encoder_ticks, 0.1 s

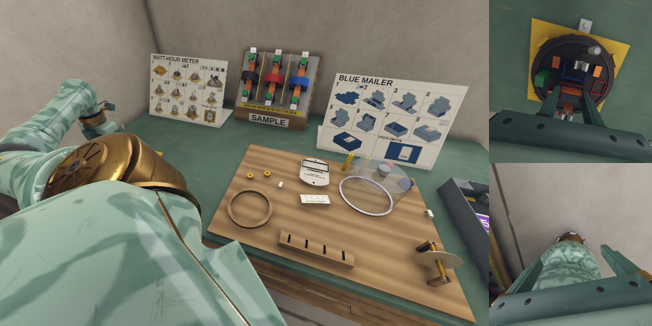R joints 28 23 -115 50 -161 26 -58, 167 -253 440, -1 0 -100, -63 -78 0, 110. L joints 119 135 -95 70 110 -116 13, -26 756 934, 0 0 -100, 64 -76 0, 39. Torso joints 328. Base. Head 58 44. Camera 113 71 1368, 38 61 -69, 85 -52 0
2364,2312,737,2619,216,2345,1387,110,3403,3586,966,2841,3304,730,2198,39,328,0,0,2048,2713,2548

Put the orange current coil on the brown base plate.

2364,2312,736,2618,217,2344,1387,110,3403,3585,966,2840,3304,730,2198,49,328,0,0,2048,2713,2548
